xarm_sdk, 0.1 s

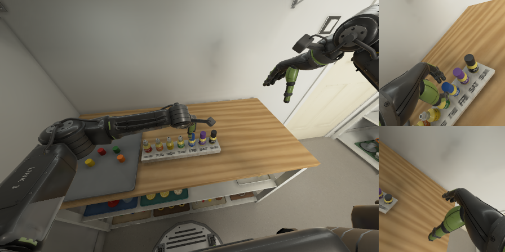R 469 -393 1120, 0 0 -100, 100 0 0, 96, tips 15 -12 123, 21 106 124, 4 106 125, -13 107 122, -28 104 102. L 501 -86 900, -1 -4 -100, -94 34 -1, 31, tips 14 -24 124, 24 -70 125, 6 -70 125, -10 -42 57, -22 -41 51. Base. Camera 103 -15 1359, 69 -11 -71, -15 -99 0
right.set_servo_cartesian([468.7, -392.5, 1119.6, -179.9, -0.2, 90.0])
right.set_gripper_position(850)
right.move_thumb(15.0, -12.0, 123.1)
right.move_index(21.1, 105.6, 124.2)
right.move_middle(4.0, 106.3, 125.3)
right.move_ring(-12.5, 106.7, 121.6)
right.move_little(-28.1, 104.4, 102.2)
left.set_servo_cartesian([500.8, -85.7, 900.2, -179.6, -2.1, -110.2])
left.set_gripper_position(272)
left.move_thumb(14.5, -23.9, 124.1)
left.move_index(23.5, -69.7, 125.1)
left.move_middle(5.8, -69.6, 124.6)
left.move_ring(-9.7, -41.6, 56.6)
left.move_little(-22.0, -41.3, 51.3)
base.move(0.0, 0.0, 0.0)

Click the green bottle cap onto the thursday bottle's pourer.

right.set_servo_cartesian([468.5, -393.0, 1119.6, -179.9, -0.2, 90.0])
right.move_thumb(14.9, -12.0, 123.1)
left.set_servo_cartesian([502.9, -67.0, 928.0, -179.5, -2.1, -110.2])
left.set_gripper_position(342)
left.move_thumb(14.5, -19.9, 124.1)
left.move_index(23.5, -72.7, 125.1)
left.move_middle(5.8, -73.9, 124.6)
left.move_ring(-9.7, -40.6, 63.6)
left.move_little(-21.0, -39.3, 57.3)
base.move(-0.1, 0.2, 0.0)
